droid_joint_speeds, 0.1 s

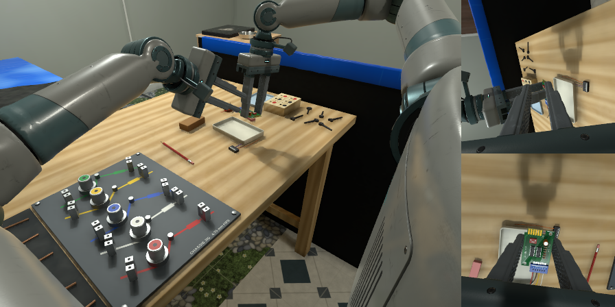R joints -30 108 29 111 109 -75 45, 496 -471 113, 7 15 -99, 29 94 16, 49. L joints 87 0 -79 93 102 -45 72, 470 -335 202, -21 -82 -54, 14 52 -84, 24. Torso joints 582. Camera 161 215 467, 43 -72 -55, -86 -50 -1

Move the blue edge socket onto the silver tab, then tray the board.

[-0.32, 0.28, -0.04, -0.18, -0.24, 0.15, 0.02, 0.70, 0.01, 0.00, 0.00, 0.00, 0.00, 0.00, 0.01, 0.81, -0.003]
